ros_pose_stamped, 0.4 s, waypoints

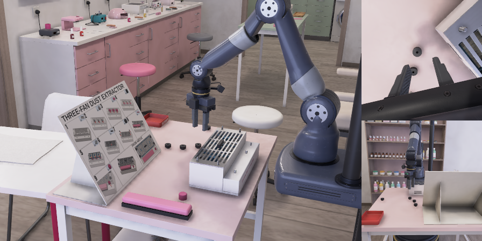R 488 -40 98, -1 0 -100, -90 45 1, 42. Base. Camera -3 1469 718, 33 -87 -35, -93 -36 2
pose: {position: {x: 0.4883, y: -0.0398, z: 0.0975}, orientation: {x: 0.526, y: -0.850, z: -0.001, w: 0.004}}
gripper: {position: 0.0424}
base: {forward: 0.0000, left: 0.0000, turn_left: 0.000}

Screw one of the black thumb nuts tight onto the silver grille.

pose: {position: {x: 0.4966, y: -0.0483, z: 0.0311}, orientation: {x: 0.598, y: -0.801, z: 0.002, w: 0.003}}
base: {forward: 0.0000, left: -0.0001, turn_left: 0.000}
